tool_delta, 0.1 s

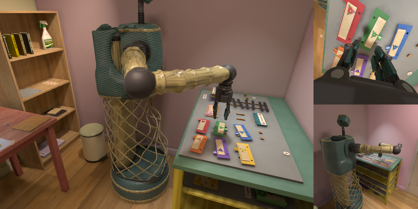R 346 498 922, 0 100 1, 98 0 -22, 44. Base. Camera 632, 0 43 90, 100 0 0

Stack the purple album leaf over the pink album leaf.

R447500501500500498500 B500500500
